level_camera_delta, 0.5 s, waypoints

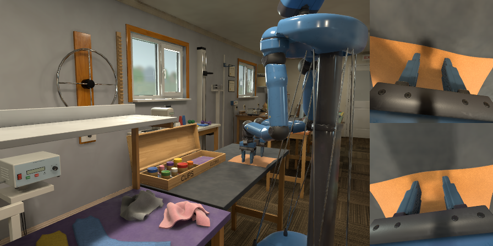R 515 424 1697, 0 100 1, 82 1 -58, 42. L 397 425 1534, -1 100 0, -82 0 58, 43. Base. Camera 441, 0 12 99, 100 1 0

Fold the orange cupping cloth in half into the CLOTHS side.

R500504500500500500500 L500505500 B500500500
